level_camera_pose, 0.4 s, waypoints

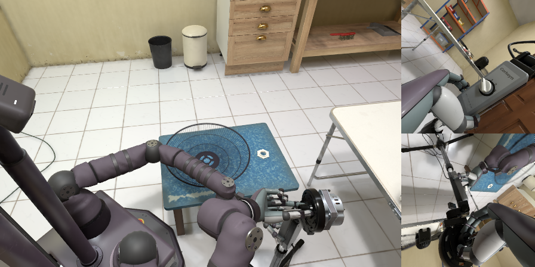R 250 609 355, 100 0 2, -1 71 71, 23, tips 16 20 139, 24 57 140, 6 58 140, -10 36 57, -23 35 52. L 277 863 413, 46 0 -89, -89 0 -46, 47, tips 15 -14 139, 24 -76 140, 6 -76 140, -9 -37 58, -23 -36 52. Camera 1406, -1 69 73, 100 2 0
R563652339600500502499571571023t500500500i500500500m500500500r500500500l500500500 L569716353546500411411500454047t500500500i500500500m500500500r500500500l500500500

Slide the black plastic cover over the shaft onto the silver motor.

R562652338600500508494571570008t500515497i499495498m500493498 L570715354546500411411500454032t502465491i498519496m499519494
